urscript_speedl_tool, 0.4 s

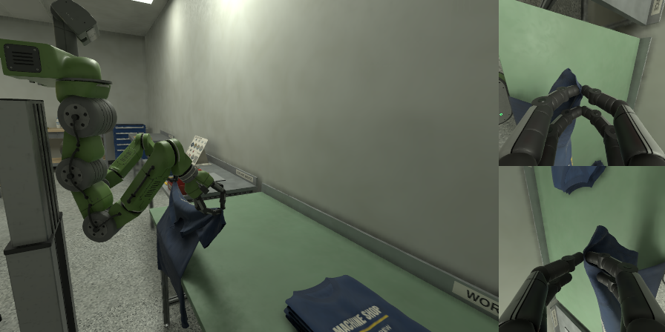R -93 331 840, 56 77 31, -67 64 -37, 0, tips 18 -3 143, 18 13 145, -18 31 146, -18 -24 146. L -396 385 1365, 50 82 28, 72 -57 39, 0, tips 19 5 147, 18 -10 148, -18 -5 147, -18 4 147. Base. Camera 1435, 1 22 98, 100 -3 0

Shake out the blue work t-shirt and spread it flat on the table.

speedl(in_tool([0.000, -0.002, 0.005, -0.01, 0.00, 0.00]), a=5) # right
rq_move(255) # right
set_thumb([0.000, 0.000, 0.000]) # right
set_index([0.000, 0.000, 0.000]) # right
set_middle([0.000, 0.000, 0.000]) # right
set_ring([0.000, 0.000, 0.000]) # right
speedl(in_tool([0.000, 0.003, 0.004, 0.01, 0.00, 0.00]), a=5) # left
rq_move(255) # left
set_thumb([0.000, 0.000, 0.000]) # left
set_index([0.000, 0.000, 0.000]) # left
set_middle([0.000, 0.000, 0.000]) # left
set_ring([0.000, 0.000, 0.000]) # left
set_base([0.250, 0.000, 0.000])
